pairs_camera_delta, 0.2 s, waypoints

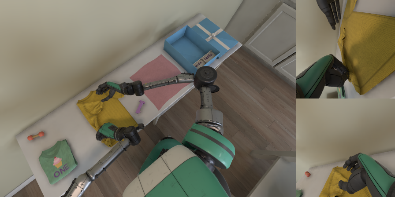R -261 -12 738, -75 63 21, -57 -78 27, 39, tips 15 20 124, 21 74 125, 4 74 125, -12 74 122, -28 76 109. L -224 201 695, -52 65 55, 64 73 -25, 0, tips 17 -49 121, 17 -60 127, 4 -52 123, -12 -49 122, -28 -51 109. Base. Camera 759, 1 -34 -94

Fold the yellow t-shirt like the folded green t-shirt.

R: position x=+10 y=-10 z=-5 rotation rx=+2.8 ry=+4.0 rz=-1.4 grip=+11 thumb thumb_x=+0 thumb_y=-6 thumb_z=+0 index index_x=+0 index_y=+5 index_z=+0 middle middle_x=+0 middle_y=+5 middle_z=+0 ring ring_x=+0 ring_y=+5 ring_z=+0 little little_x=+0 little_y=+5 little_z=+0 | L: position x=+0 y=-1 z=+0 thumb thumb_x=+2 thumb_y=-22 thumb_z=-12 index index_x=+2 index_y=+24 index_z=-9 middle middle_x=+0 middle_y=+5 middle_z=-3 ring ring_x=+0 ring_y=+0 ring_z=+0 little little_x=+0 little_y=+0 little_z=+0 | base forward=+0 left=+0 turn_left=+0.0
